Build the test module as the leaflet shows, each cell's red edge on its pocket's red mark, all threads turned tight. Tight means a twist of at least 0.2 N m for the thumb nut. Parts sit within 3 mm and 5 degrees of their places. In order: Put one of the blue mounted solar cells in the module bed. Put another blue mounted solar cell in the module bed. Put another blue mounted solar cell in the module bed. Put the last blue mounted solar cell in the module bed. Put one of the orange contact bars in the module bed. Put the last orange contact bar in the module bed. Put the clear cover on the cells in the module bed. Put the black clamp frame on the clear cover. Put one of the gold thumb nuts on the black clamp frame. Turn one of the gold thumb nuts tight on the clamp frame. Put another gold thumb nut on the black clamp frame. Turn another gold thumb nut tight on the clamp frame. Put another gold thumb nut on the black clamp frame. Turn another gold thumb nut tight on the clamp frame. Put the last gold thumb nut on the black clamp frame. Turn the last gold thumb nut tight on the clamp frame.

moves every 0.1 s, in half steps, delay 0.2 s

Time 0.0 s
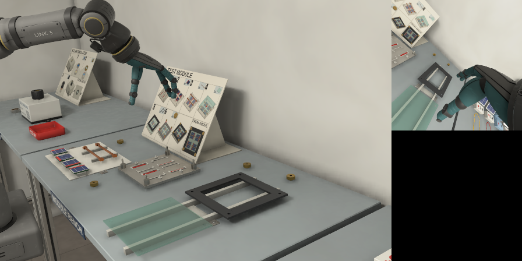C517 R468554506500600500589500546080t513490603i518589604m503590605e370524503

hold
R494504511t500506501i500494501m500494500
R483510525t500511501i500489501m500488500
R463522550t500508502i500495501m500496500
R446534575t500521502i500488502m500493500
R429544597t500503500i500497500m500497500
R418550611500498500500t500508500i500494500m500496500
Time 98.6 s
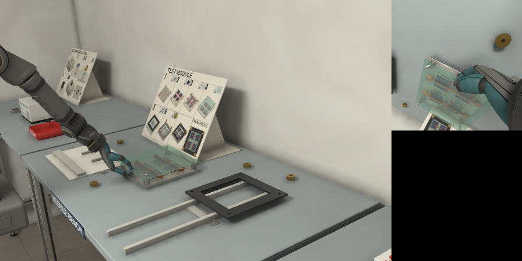C517 R441622582597517515483598495000t518559590i518568606m503567606e361529545

Rt500499500i500502500m500502500
Rt500498500i500502500m500503500
Rt500490504i500503500m500503499
R497502498495500506500t500484508i500501500
R491506493490500515500t500487506i500499500m500503499
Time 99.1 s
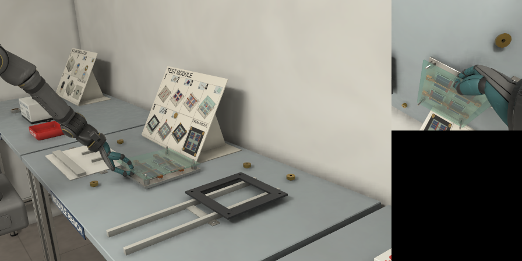C517 R441622582597518515483598495001t518556591i518571606m503569607e361529545

R485510490486500522500t501494503i500497500m501504499
R483512489482500526500i500496500m501505500
R483514489482500526500i500496500m501507500
R483516489483500528500i500496500
R482512491487498523500i500495500m500508500
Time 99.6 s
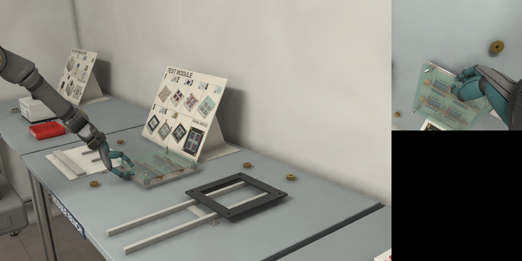C517 R439624580595529513472595488011t519543598i518569606m504566605e360528545

R480508490m500508500
R485492490i500496500m499509501
R491472495t501495502i500497500m499502501
R497448498
R498432499t497485505m500494500
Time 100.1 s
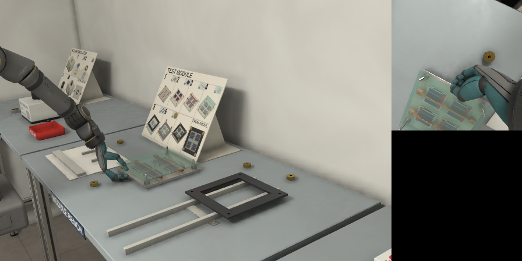C517 R435625578591541511461590481013t519544598i518564606m504574605e360528544

R500442500t495482505m500492500
R500464500t494482504m500492499
Rt496487502m500493499
Rt497492501i500500499m500495499
Rm500495500
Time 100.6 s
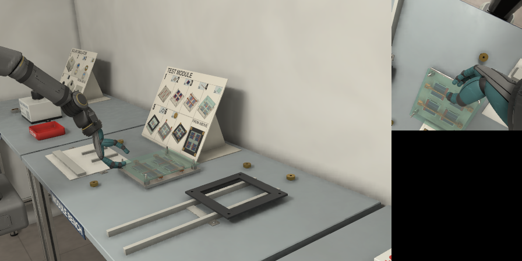C517 R434615578590541511461590481028t515523604i518562606m503567606e353525543

hold
hold
Rt500499500
R502500497
hold
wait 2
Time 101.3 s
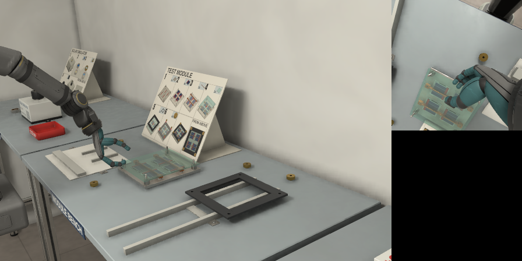C517 R434615578590541511461590481031t513518604i518562605m503562605e352525543

R503500500
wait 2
B500498500
B501491500
B502480500
B503467501
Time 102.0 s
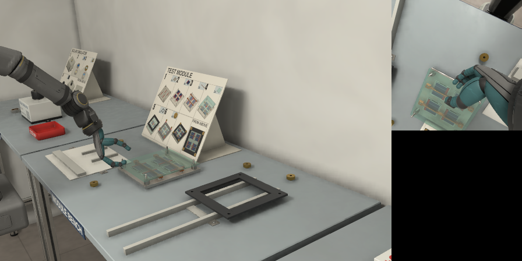C517 R435615577590541511461590481032t513517604i518562605m503562605e352525542

B504456501
B505446501
B505440500
R501500498 B506435501
B506433501
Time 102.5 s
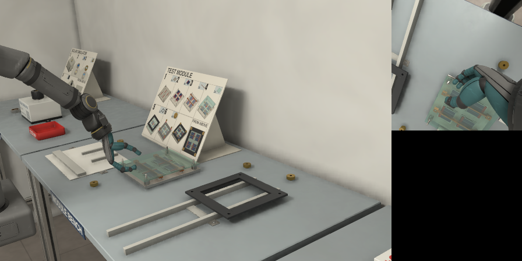C517 R446615563590541511461590481032t513517604i518562605m503562605e364525528

B506433501
B506437501
B505443501
B504450500
B504459500
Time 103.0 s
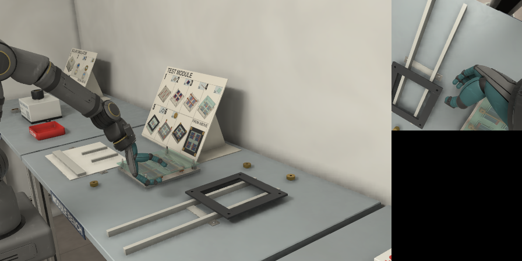C517 R467615536590541512461590481032t513517604i518562605m503562605e384525501

B503471501
B502484501
hold
hold
hold
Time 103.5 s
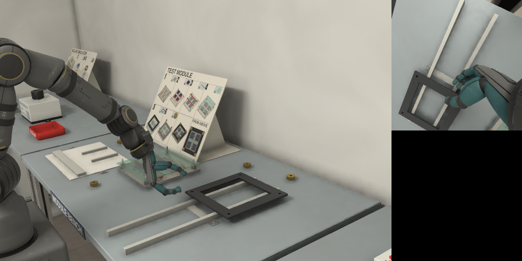C517 R478615521590541512461590481032t513517604i518562605m503562605e396525486

hold
hold
R503498500
R512494507501494496500
R532482520504486488500
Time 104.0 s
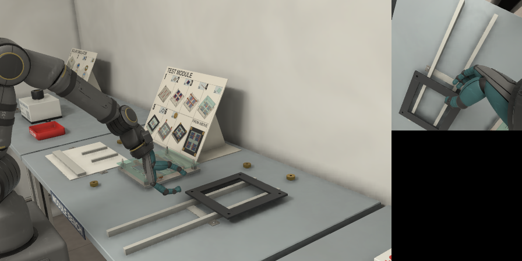C517 R478615521590541512461590481032t513517604i518562605m503562605e396525486

R556468539507472478500
R578448559510456467500
R592430577511440457500
R597410594512426449500
R588398608509410443500
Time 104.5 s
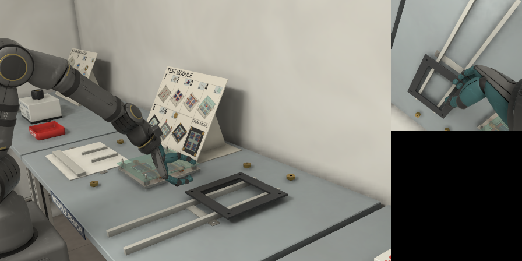C517 R487609528591529528476595479032t513517604i518562605m503561605e398526486

R569394616503394438500e530514503
R544400613489380436500e535516507
R513420604475370435500e540520511
R486452583458362434500e547526511
R471494553439358432500e556534513
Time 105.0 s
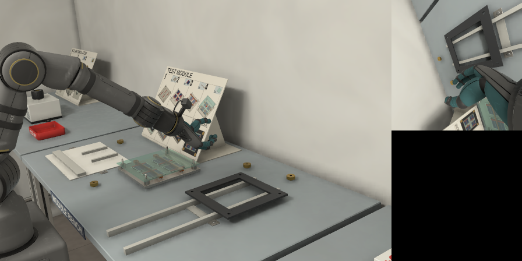C517 R501589552557497582529594483032t513517604i518562605m503561605e404528486

R468534515423356427500e562540518
R474568477411358425500
R486590440404360427500
R499600410404366435500
R512596387405376446500
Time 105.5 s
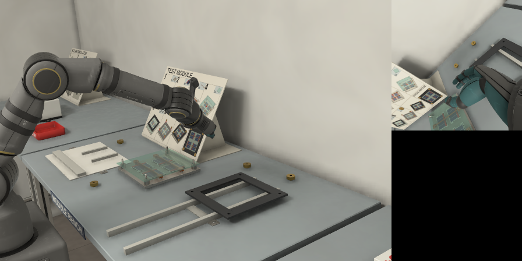C517 R493592559470536589579561502032t513517604i518562605m503561605e415534489

R521580376408388458500
R525560375414404471500
R525540385424420481500
R524524402436436488500
R518512425451454495500
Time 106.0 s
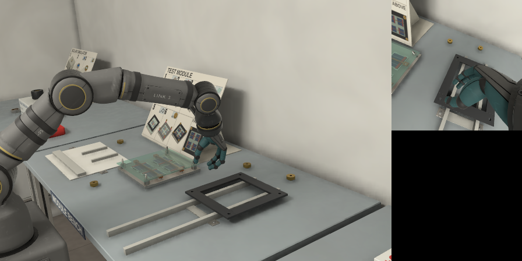C517 R495611535447585509580546538032t513517604i518562605m503561605e425545494

R513504451467470497500
R507500472481484498500
hold
hold
R500500500
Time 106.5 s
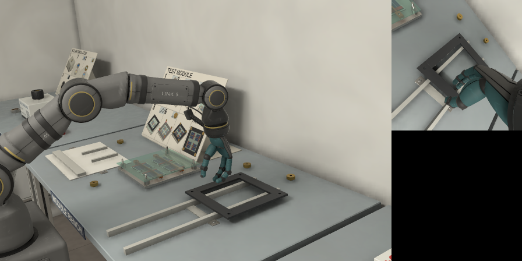C517 R498613521453584473571554544032t513517604i518562605m503561605e429551497

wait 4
R500498500
hold
hold
R500512500t500499500i500501500m500501500
R500528500
R498540499
R498544499
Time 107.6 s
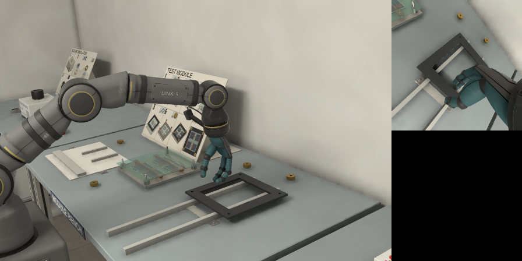C517 R499613521454584471571554544032t513517604i518562605m503562605e429551497

R500532500
R500518500
hold
hold
hold
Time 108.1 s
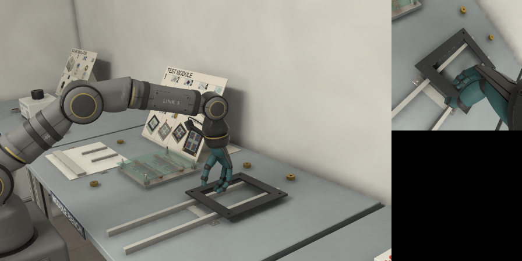C517 R498620521454584471571555544033t513516604i518563605m503562605e429552498

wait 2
R502514504
R501530508
R501544508
R501548506
R499542502
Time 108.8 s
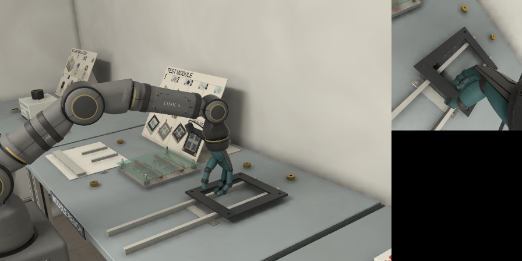C517 R499623521454584471571554544033t513516604i518563605m503562605e430553498

R498532499
R494522495
R491514493
R491506493
hold
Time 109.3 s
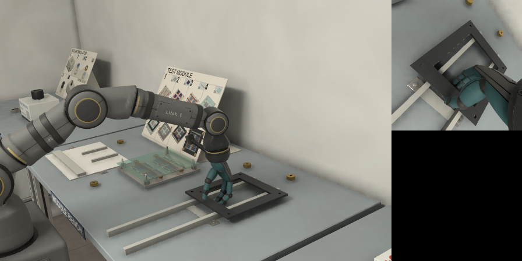C517 R498630522454584471571555544033t513516604i518563605m503562605e431555499

hold
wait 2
Rt500505500i500496500m500495500
hold
Rt500505500m500495500
Rt500504500i500496500m500494500
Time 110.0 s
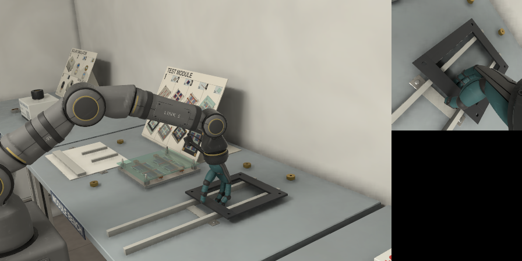C517 R497631521454584471571554544032t513517605i518562605m503562605e430554498

Rt500504500i500496500m500495500
Rt500504500m500494500
Rt500504500i500496500m500499499
Rt500502500i500501500
Rt500508498i499496499m500496498
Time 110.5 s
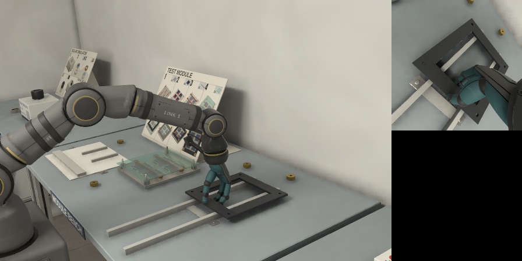C517 R497631521454584471571554544018t513524605i518556605m503553606e430554498

Rt501516494i499490496m500492497
Rt502522491i499485495m501490497
hold
Ri499486496m501491497
hold
hold
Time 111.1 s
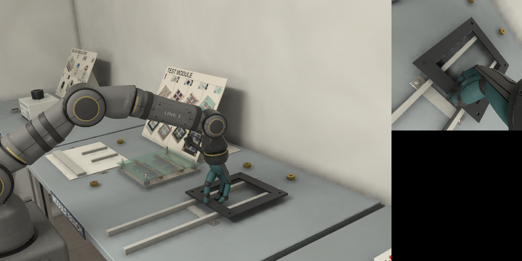C517 R497631521453584471571555544012t513529603i518554604m504551605e430554498

R500498500
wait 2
R500482500
R500464500
R496440505
R489426514i500485495m500492496
R468428538499500502500
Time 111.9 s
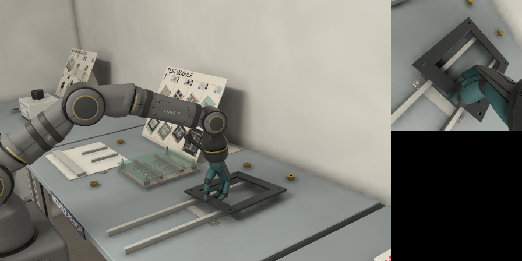C517 R497629521453583471571555544011t512529603i517554605m504551605e430553498

R443444562499500504500
R425464583497498508500
R416478591497498508500
R413486595495500506500
R413488595495500506500
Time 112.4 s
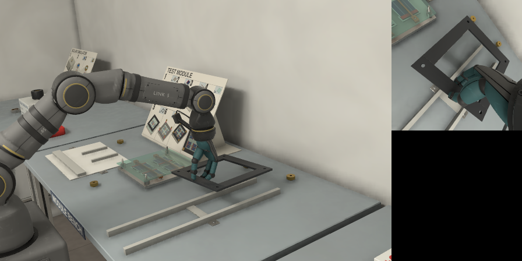C517 R488617531451582469569558543011t512529603i518554605m504551605e424547501

R413490595497500508500t505518493
R413488595497500508500
R413488595497500508500
R412488593495500506500
R413488595495500506500
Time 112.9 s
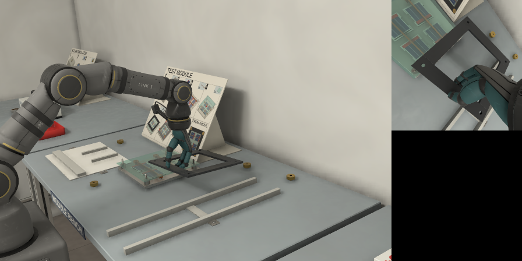C517 R470615550447577466566563541011t513529603i518554605m504551605e417543508

R413490595497500508500
R413490595497500508500
R416490591498500506500
R422490584498500506500
R432494571498500506500
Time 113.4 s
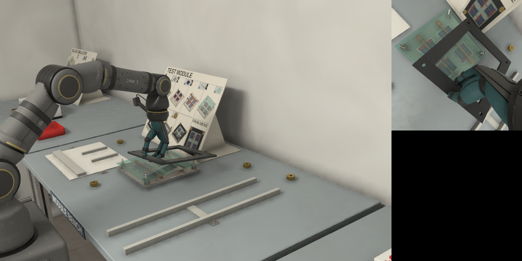C517 R452613569442573463562568539010t513529603i518554605m504550605e413545516

R453508550
R473518527
R489518511
R498510503
hold
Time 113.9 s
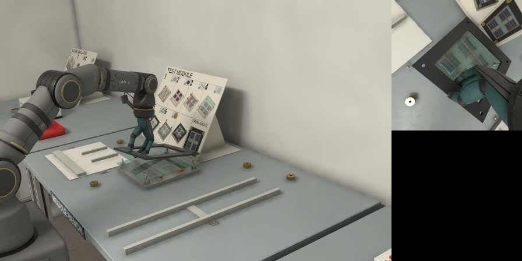C517 R441614581440570462559571537010t513529603i518554605m504550605e410549523

hold
R501498498
hold
hold
hold
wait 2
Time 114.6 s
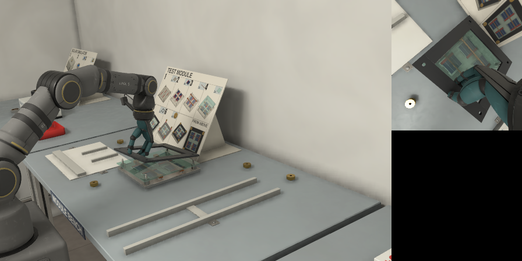C517 R440615581440570462559571538010t513529603i518554605m504550605e410549524

R502496497
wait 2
R501504498505502494500
R498510499509506492500
R498514499511508489500
R497516498513508490500
R498516499513508490500
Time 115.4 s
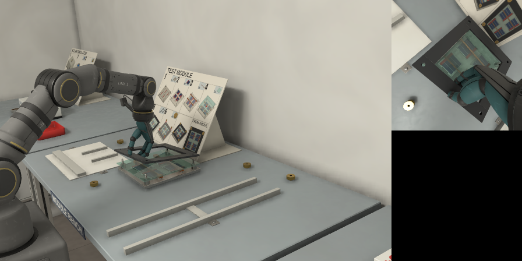C517 R440617581441572465562569538010t513529603i518554605m504550605e409548523

R498516499512506491500
R498510499509506492500i500485494
hold
hold
R501498498
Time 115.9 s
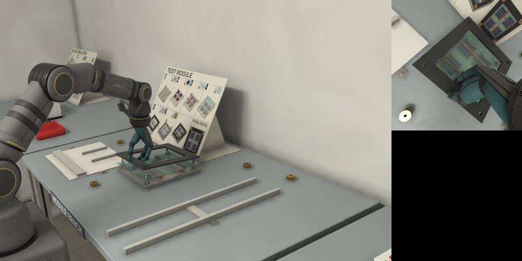C517 R440620581443578473567563540010t513529603i518553605m504550605e407544520

hold
hold
R501498498
hold
hold
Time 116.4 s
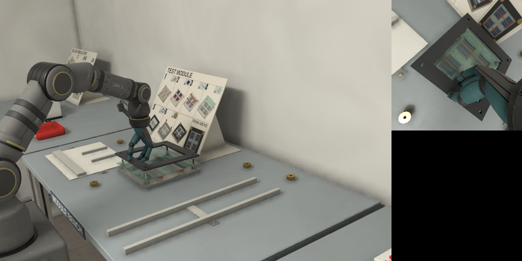C517 R440621581444578473568562540009t513529603i519553604m504550605e407543520

R501498498500502500500
R503498500499504502500
hold
hold
R501498498500502500500
hold
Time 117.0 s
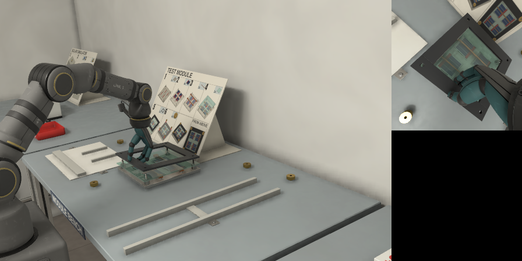C517 R440621581442577473567563538009t513529603i519553604m504550605e407544520

hold
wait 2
R500498500
R500502500501502498500t504517493m499494497
R500506500
R501510498
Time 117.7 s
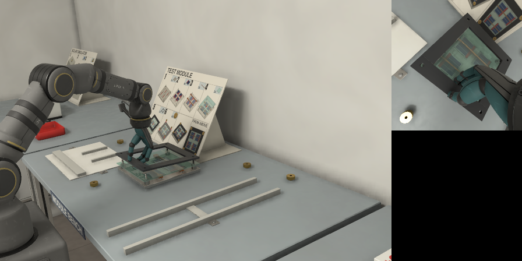C517 R440621581442577473567564537009t513529603i519553604m504550605e407544520

R503510500
R501510498
R501510498m501495498
R501510498
R501508498
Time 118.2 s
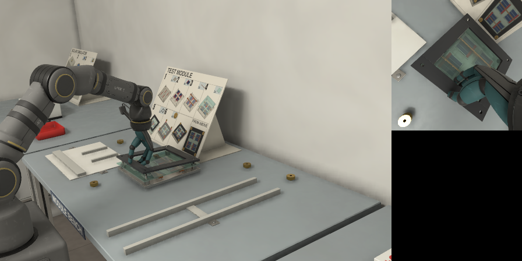C517 R440623582442577474568564537009t514529603i519553604m503549605e408545521

hold
hold
R501500498
R501500498503500500500
R501498498501500498500
hold
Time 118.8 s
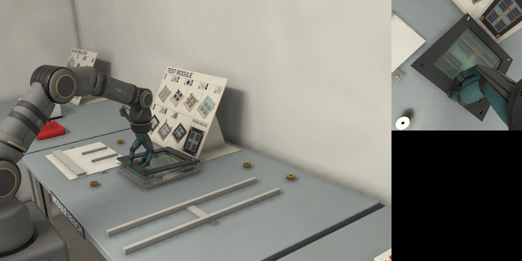C517 R440625581442577474568564537009t514529603i520553604m503549605e408545521

hold
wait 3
R501498498500500500500t502514495i498488496m500496498
Rt501505499i499495499m500499500
Rt500499500i500501500m500501500
Rt500499500m500501500
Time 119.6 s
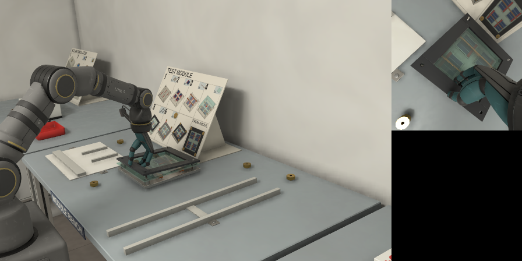C517 R440625581442577474568564537009t514529603i519553604m503549605e408545521

Rt500498500i500501500m500502500
Rt500498500i500501500m500503500
Rt501497500i500502500m500503499
Rm500503499
Rm500503500
Rt500499500i501502500m500503500
Rt500499500m500504501
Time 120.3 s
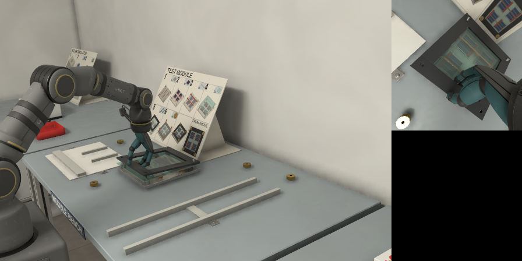C517 R440624581442577474568564537016t514525603i519556605m503551604e408545521

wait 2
R504502501t500501500m500504501
R508502503
R509502505
R511502506m500505501
R512502507
R512500507
R509486505i500501500
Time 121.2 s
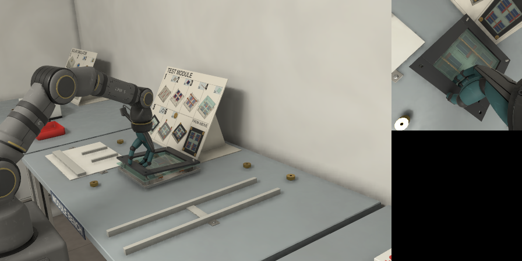C517 R441624582442577474568563537017t514525603i520557604m503552604e408546522

R506470502m500505501
R503446500i499500500
R501430498t500499500i499498500
R500442497t499498501
R501464498i499499501m500499500
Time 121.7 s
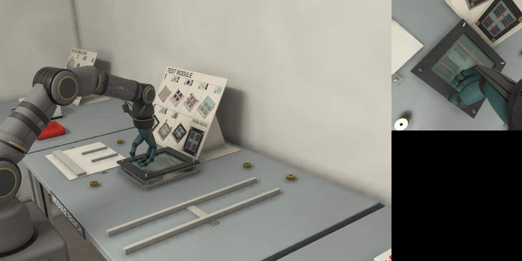C517 R442622583442577474568563537019t514525603i520558604m503557605e409546522

Rt499498501i499500501
hold
Rt499499500i499500500
hold
Rt499499500i499501500
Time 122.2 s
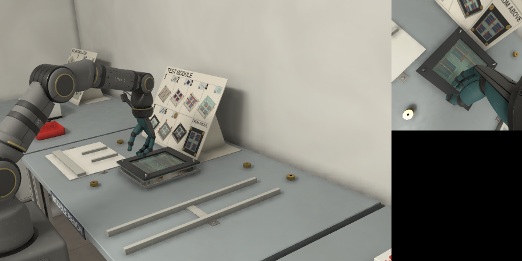C517 R442613583442577474568564537021t513522604i518556605m503556605e408545521

Rt499493502i499509502m500495497
Rt500482502i498520502m501484482
Rt500473500i496527499m501482469
Rt501474497i496523496m501488466
Rt500483497m501496476
Rm501498490
Rm500499495
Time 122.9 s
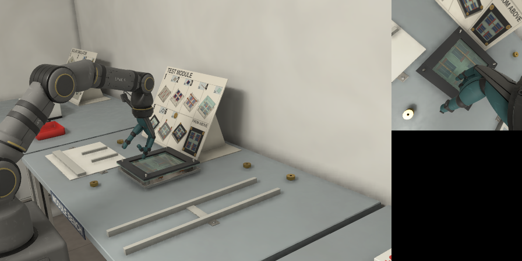C517 R442613583442577474568564537050t513498606i514583606m504538576e408545521

Rm500500497
Rm500500497
hold
hold
hold
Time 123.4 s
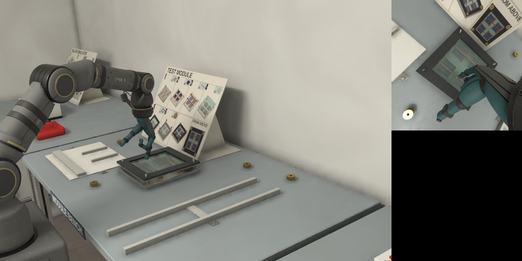C517 R442613583442577474568564537060t513490603i513589603m505537563e408545521

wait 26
B502498500
B510491499
B521481498
B528474498
B527475498
B517484498
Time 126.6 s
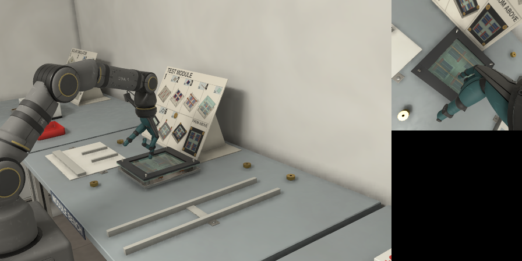C517 R447613582442577474568563537060t513490603i513589603m505536562e413545519

hold
hold
hold
hold
hold
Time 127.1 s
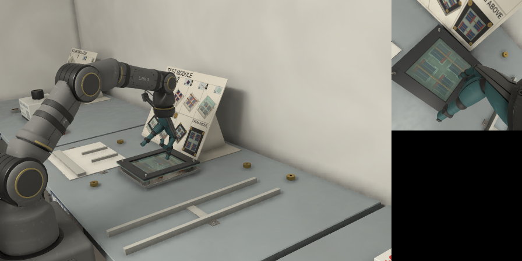C517 R458613579442577474568564536060t513490603i513589603m505536562e424545517

hold
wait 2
R517494498507506498500t500503501i499489502
R538488497514514495500t500509501i499483502
R569482496525526491500t500511501i500483501
R596482494534538486500t500512500i500488500
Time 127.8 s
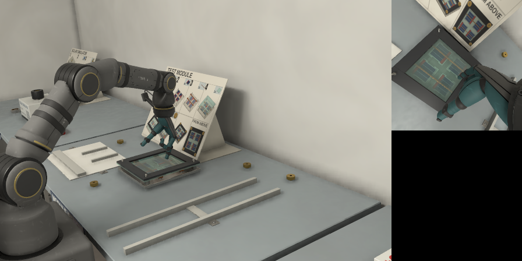C517 R459613580442578476569563536056t513491604i512583605m505536562e424545517

R616486495542546482500t500510500i500496500
R627492493547552479500t500511500i500495500
R635498494548554474500t500503500i500496500
R635506494549556470500t500509500i501488499m500500498
R636514495547556466500t500501500i500499500m500501500
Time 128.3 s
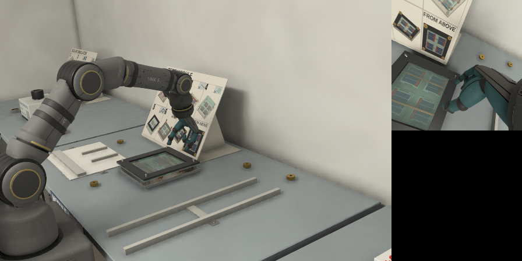C517 R477611580447584508582549530033t513507605i512568605m505536562e427542512

R636520495546556465500t500503500m500500501
R636528495542556462500t500501500m500500501
R632534497541556461500
R625544499536554460500
R614550500532548462500
